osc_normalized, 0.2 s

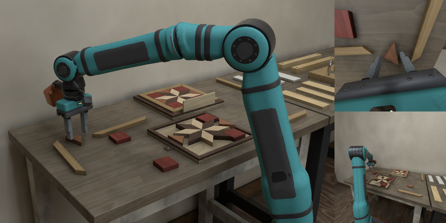R 632 423 34, 0 0 -100, -34 94 0, 52. Base. Camera -562 841 615, 78 -50 -38, -54 -84 0

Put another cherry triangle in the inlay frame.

[0.001, -0.001, -0.026, 0.000, 0.000, 0.000, 0.06, 0.000, 0.000, 0.000]
